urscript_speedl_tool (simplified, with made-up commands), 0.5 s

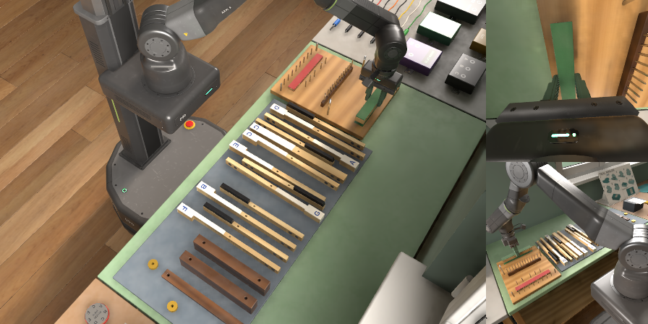R 389 1209 1045, 0 100 0, -81 0 58, 29. Base. Camera 1258, -1 83 56, 100 1 0

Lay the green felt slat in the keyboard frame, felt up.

speedl(in_tool([0.000, 0.000, 0.021, 0.00, 0.00, 0.00]), a=5)
rq_move(254)
set_base([0.000, 0.000, 0.000])
